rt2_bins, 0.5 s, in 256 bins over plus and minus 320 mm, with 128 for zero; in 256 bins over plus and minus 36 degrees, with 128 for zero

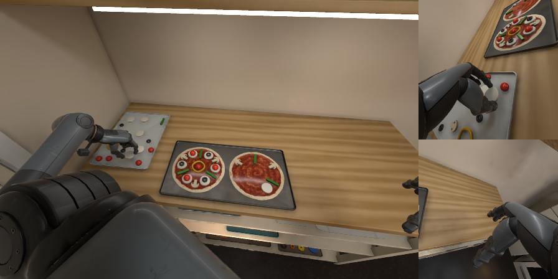R 488 -224 1094, 0 0 -100, 99 -12 0, 96, tips 17 -13 122, 29 106 123, 6 107 125, -18 107 121. L 228 569 913, 0 0 -100, -96 29 0, 20, tips 16 -20 124, 26 -70 125, 6 -44 66, -13 -41 59. Base. Head 38 48. Camera 112 49 1452, 53 41 -74, 62 -79 0

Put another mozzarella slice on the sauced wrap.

0 128 128 128 128 128 128 0 128 128 128 128 128 128 128 128 128 128 128 128 164 94 131 127 128 98 240 128 128 128 128 128 128 128 128 128 128 128 128 128 128 128 128 128
